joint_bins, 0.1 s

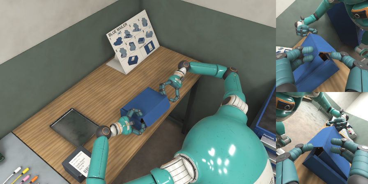R joints 63 78 -22 116 147 -61 -15, 405 -100 106, -22 93 -29, 70 36 62, 41, tips 0 -30 130, 12 28 131, -12 28 131. L joints 58 80 -19 120 146 -57 -12, 399 100 103, -17 -94 -29, -73 31 -60, 39, tips 0 29 129, 12 -27 130, -12 -27 130. Torso joints 341. Base. Camera -96 635 1053, 49 -50 -72, -72 -70 0

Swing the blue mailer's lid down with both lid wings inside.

130 129 130 127 129 126 129 82 128 128 128 128 128 128 128 128 128 131 129 129 128 128 127 130 77 128 128 128 128 128 128 128 128 128 128 128 128 128
